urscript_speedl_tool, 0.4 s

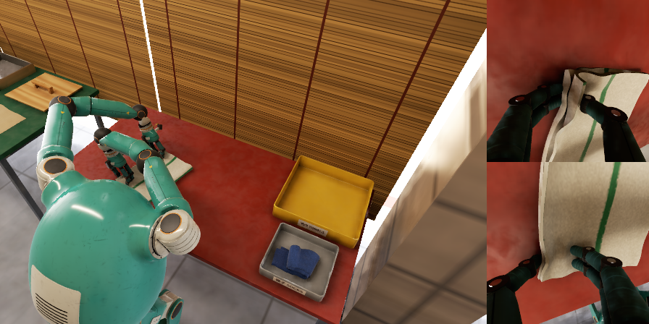R -470 1109 952, 21 97 -13, 83 -25 -50, 42, tips 0 -47 144, 12 12 147, -12 13 147. L -355 1115 1116, 28 94 -18, 80 -33 -50, 15, tips 0 16 146, 12 -15 146, -12 -17 146. Base. Camera 1135, 3 72 70, 100 -4 0

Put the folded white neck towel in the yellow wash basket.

speedl(in_tool([0.001, 0.039, -0.052, 0.15, -0.01, -0.01]), a=5) # right
rq_move(192) # right
set_thumb([0.000, -0.003, -0.001]) # right
set_index([0.000, -0.013, 0.000]) # right
set_middle([0.000, -0.014, 0.000]) # right
speedl(in_tool([0.000, 0.041, -0.052, 0.20, 0.01, 0.00]), a=5) # left
rq_move(238) # left
set_thumb([0.000, 0.002, 0.000]) # left
set_index([0.000, 0.009, 0.001]) # left
set_middle([0.000, 0.011, 0.000]) # left
set_base([0.000, 0.000, -0.002])
